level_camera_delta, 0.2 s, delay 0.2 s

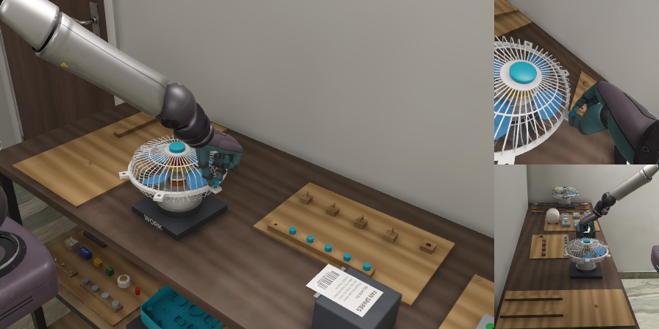R -48 601 936, 1 100 0, 68 0 74, 2, tips 15 35 124, 16 59 125, 7 45 62, -10 42 56, -22 42 51. Base. Camera 751, 2 52 86, 100 -3 0

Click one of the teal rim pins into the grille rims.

R499508500500500500498t501515495i502486495m500500500r500500500l501499500 B500500500
